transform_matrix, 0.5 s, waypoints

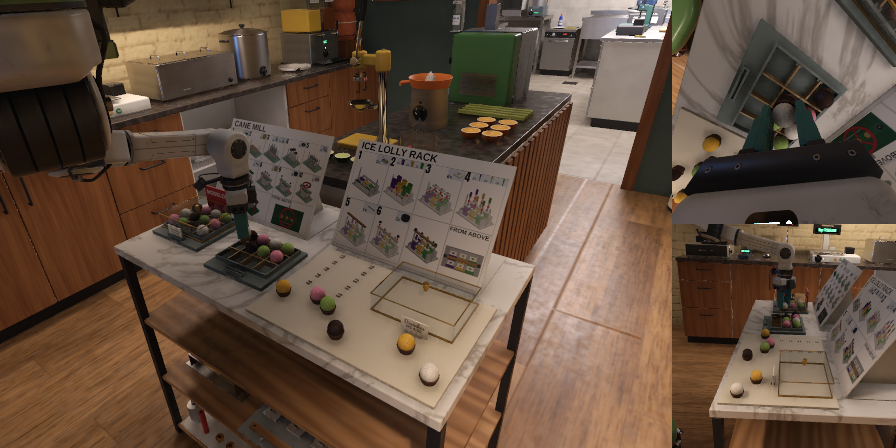R 706 375 911, 0 0 -100, 49 87 0, 32. Base. Camera 279 -555 1450, 55 69 -47, 77 -64 -4
matrix: -0.873 0.488 0.000 0.706 0.488 0.873 -0.003 0.375 -0.002 -0.003 -1.000 0.911; gripper: 0.032
base: 0.000 0.000 0.000

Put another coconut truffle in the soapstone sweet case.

matrix: -0.873 0.488 0.004 0.707 0.488 0.873 0.002 0.415 -0.002 0.004 -1.000 0.901; gripper: 0.029
